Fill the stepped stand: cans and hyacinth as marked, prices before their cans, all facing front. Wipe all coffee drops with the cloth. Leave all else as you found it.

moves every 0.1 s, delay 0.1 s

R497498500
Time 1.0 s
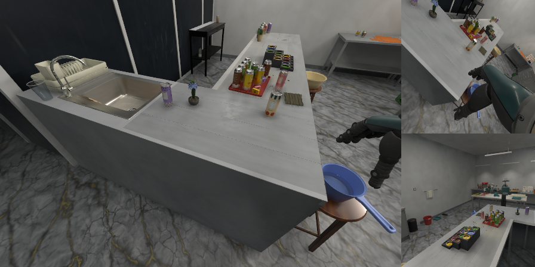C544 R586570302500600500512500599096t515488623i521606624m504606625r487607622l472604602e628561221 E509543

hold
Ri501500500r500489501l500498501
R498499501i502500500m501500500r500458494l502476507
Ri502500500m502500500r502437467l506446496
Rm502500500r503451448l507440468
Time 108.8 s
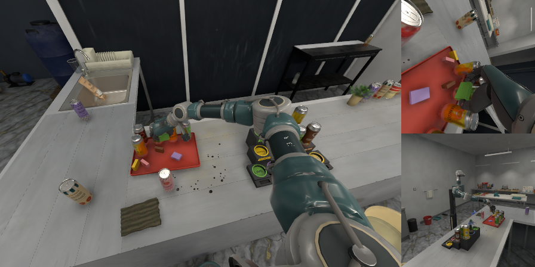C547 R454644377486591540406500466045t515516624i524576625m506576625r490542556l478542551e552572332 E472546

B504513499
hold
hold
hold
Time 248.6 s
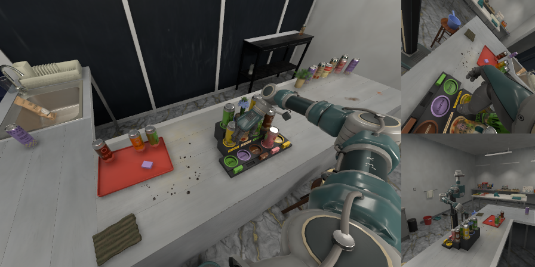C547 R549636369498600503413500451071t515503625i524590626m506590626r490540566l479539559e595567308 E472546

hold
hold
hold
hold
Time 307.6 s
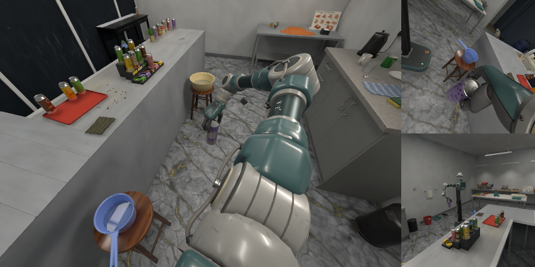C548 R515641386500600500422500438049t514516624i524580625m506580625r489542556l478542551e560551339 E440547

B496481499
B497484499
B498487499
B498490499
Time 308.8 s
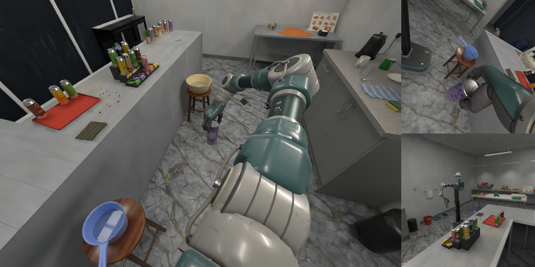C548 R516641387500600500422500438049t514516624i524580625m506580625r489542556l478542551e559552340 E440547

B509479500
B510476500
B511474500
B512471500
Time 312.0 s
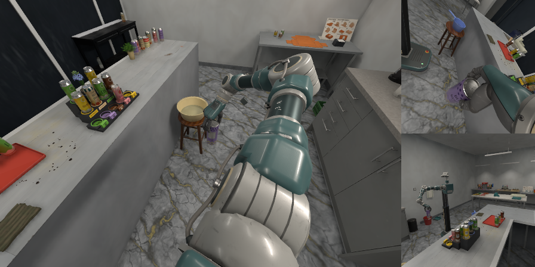C548 R515641386500600500422500438049t514516624i524580625m506580625r489542556l478542551e559551340 E440547

B508480500
B507483500
B506486500
B505489500
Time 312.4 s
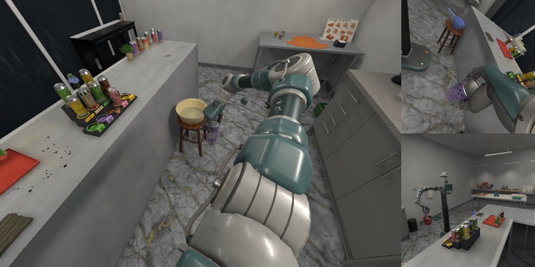C548 R515641386500600500422500438049t514516624i524580625m506580625r489542556l478542551e559551338 E440547

B503492500
hold
hold
hold
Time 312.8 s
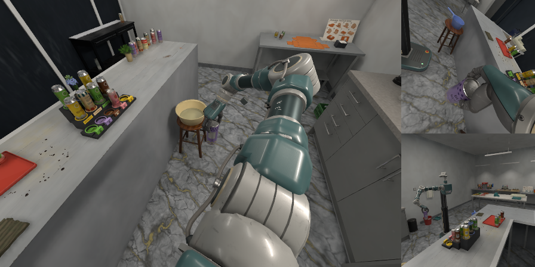C548 R515641386500600500422500438049t514516624i524580625m506580625r489542556l478542551e559551338 E440547

hold
hold
hold
hold
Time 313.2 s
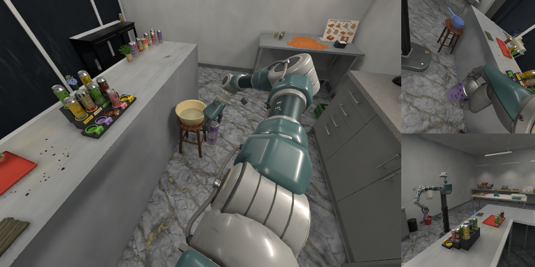C548 R515641386500600500422500438049t514516624i524580625m506580625r489542556l478542551e559551339 E440547

hold
hold
B501500500
B505499500
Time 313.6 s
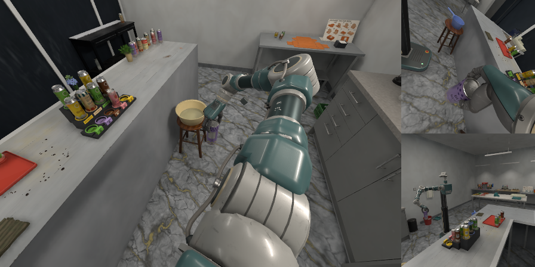C548 R515641386500600500422500438049t514516624i524580625m506580625r489542556l478542551e559551339 E440547

B512499500
B520498500
B526497500
B532496500
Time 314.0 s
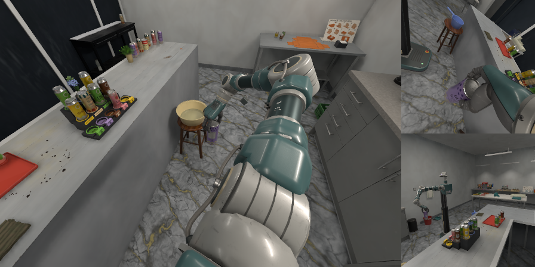C548 R515641386500600501422500438049t514516624i524580625m506580625r489542556l478542551e558552340 E440547

B537496500
B542496500
B546495500
B551494499
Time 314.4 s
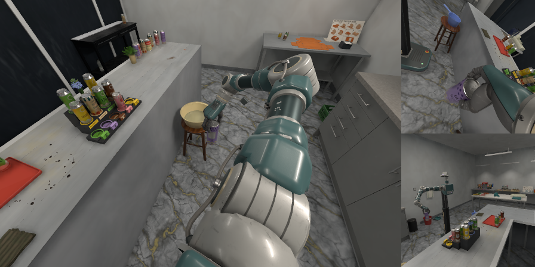C548 R515641386500600500422500438049t514516624i524580625m506580625r489542556l478542551e557551341 E440547

B554494499
B557494500
B559494500
B561493500
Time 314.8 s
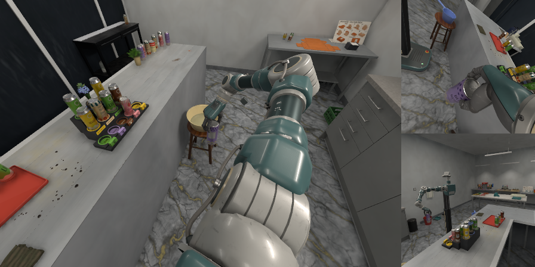C548 R515641386500600500422500438049t514516624i524580625m506580625r489542556l478542551e559551339 E440547

B561493499
B561493500
B560494500
B559494500
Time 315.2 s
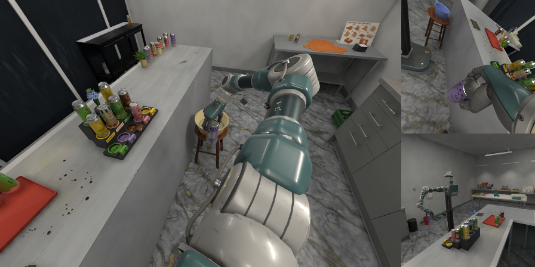C548 R515641386500600500422500438049t514516624i524580625m506580625r489542556l478542551e557551341 E440547

B557494499
R501498497 B554494499
B550494500
B546495500
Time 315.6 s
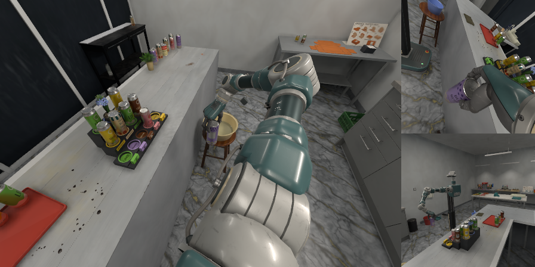C548 R516641386500600500422500438049t514516624i524580625m506580625r489542556l478542551e558551340 E440547

B541495500
B536496499
B530497500
B525498500
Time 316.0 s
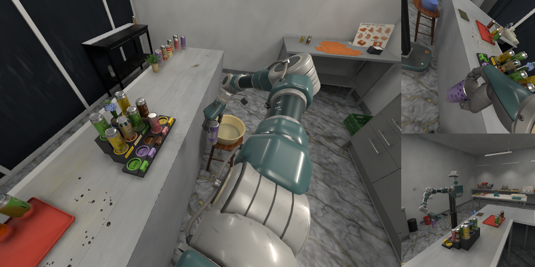C548 R516641386500600500422500438049t514516624i524580625m506580625r489542556l478542551e559551339 E440547

B518498500
B512498500
hold
hold
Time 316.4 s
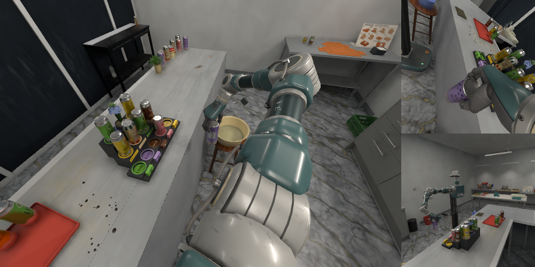C548 R516641386500600500422500438049t514516624i524580625m506580625r489542556l478542551e560551339 E440547

hold
hold
hold
hold
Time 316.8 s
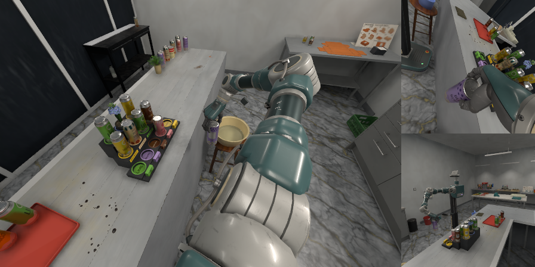C548 R515641386500600500422500438049t514516624i524580625m506580625r489542556l478542551e559551339 E440547

hold
hold
hold
R495489496
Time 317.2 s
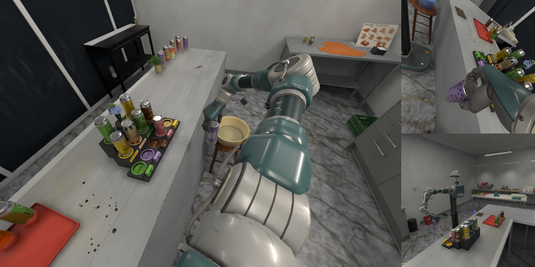C548 R515641386500600500422500438049t514516624i524580625m506580625r489542556l478542551e559551339 E440547

R487480494500501500500
R472479491500505500500
R459487488500509500500
R450492487500512501500
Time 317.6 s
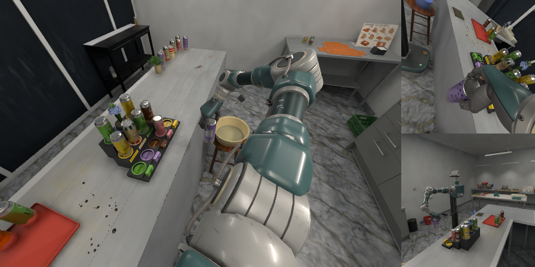C548 R508635384500600500419500441049t514516624i524580625m506580625r489542556l478542551e559548338 E440547

R447494487500512501500
R446495486500512501500
R446495486500512501500
R447494486500513501500
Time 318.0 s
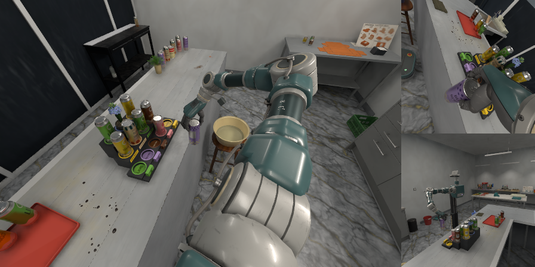C548 R486634379500600500410500455049t514516624i524580625m506580625r489542556l478542551e559553340 E440547

R447494486500513501500
R447495485500513500500
R446495486500513500500
R446495486500513501500
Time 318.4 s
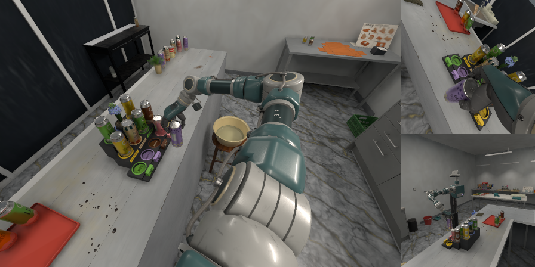C548 R465632373501600500404500472049t514516624i524580625m506580625r489542556l478542551e553568341 E440547

R447495486500513501500
R447497486500513500500
R448500486500512500500
R455508488501511500500
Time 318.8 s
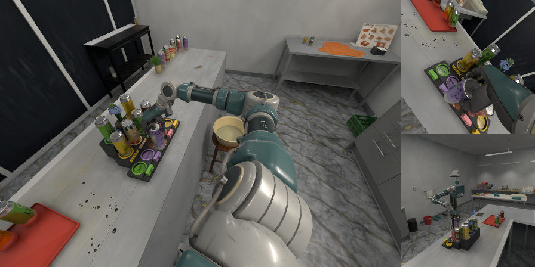C548 R445631369500600499401500487049t514516624i524580625m506580625r489542556l478542551e544579343 E440547

R465515490501509501500
R480519494
R493518496500502501500
R500512498
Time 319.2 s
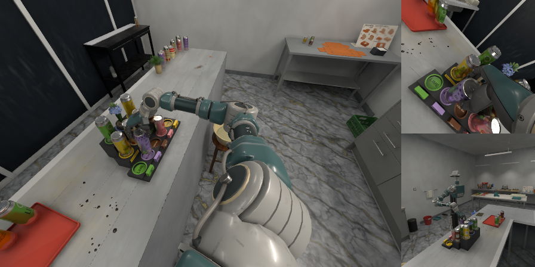C548 R430638365500600500400500499049t514516624i524580625m506580625r489542556l478542551e533589342 E440547

hold
R500498498
hold
hold
